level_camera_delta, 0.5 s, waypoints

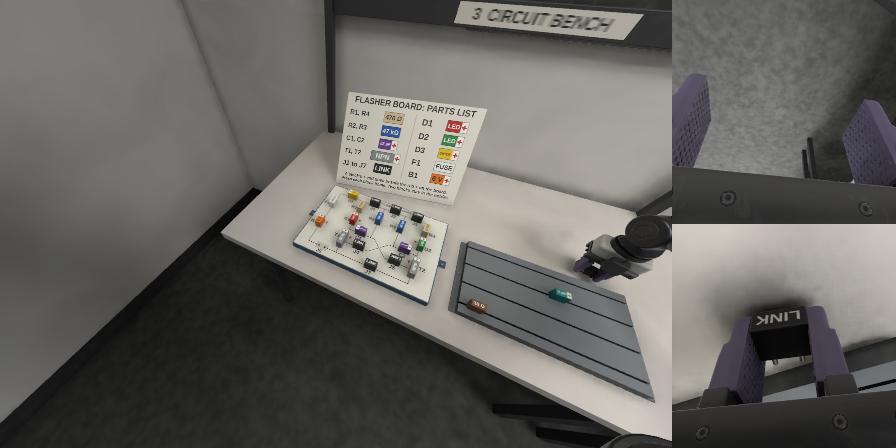R 685 553 276, 0 100 0, 74 0 -67, 32. L -564 291 66, 0 100 0, 43 0 90, 94. Base. Head -25 52. Camera 554, 0 79 62, 100 0 0

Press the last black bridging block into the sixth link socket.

R500464500500500500468 L500499500 B500500500
